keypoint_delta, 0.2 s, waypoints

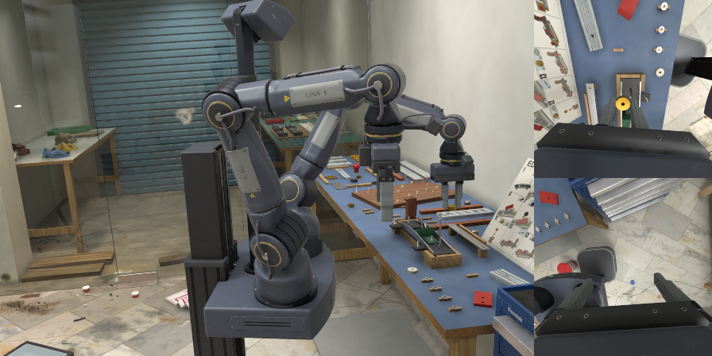R 202 286 905, 0 100 0, -15 0 -99, 110. L 506 454 1402, 1 100 -1, -100 1 -1, 24. Base. Camera 1499, -1 24 97, 100 6 0

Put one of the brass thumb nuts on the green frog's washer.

R500500500500500501500500500 L463489526521500499474500504 B501500500
